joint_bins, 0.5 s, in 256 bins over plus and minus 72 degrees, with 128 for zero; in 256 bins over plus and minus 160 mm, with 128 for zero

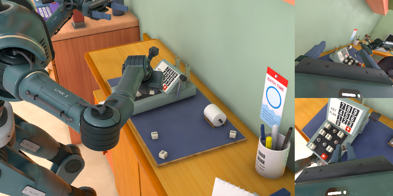R joints 73 60 -81 121 -105 50 7, 458 -123 863, 37 53 -76, 82 -57 1, 18. L joints 6 44 9 138 -101 48 -6, 426 172 1039, 68 -73 -7, -73 -68 7, 110. Torso joints 299. Base. Camera 127 -1144 1524, 25 80 -55, 95 -32 -4

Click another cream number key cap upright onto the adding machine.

126 103 126 145 78 164 208 23 128 128 128 128 128 128 128 255 128 128 128 128
